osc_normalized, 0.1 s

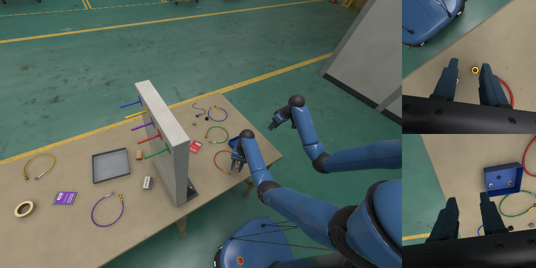R 532 -279 243, 17 2 -99, 4 100 2, 34. L 482 21 98, -23 25 -94, 75 67 0, 34. Base. Camera 224 539 1022, 48 -41 -78, -57 -82 8

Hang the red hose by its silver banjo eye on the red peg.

[0.000, 0.000, 0.000, 0.000, 0.000, 0.000, 0.27, 0.000, 0.000, 0.000, 0.000, 0.000, 0.000, 0.28, 0.093, -0.058, -0.002]
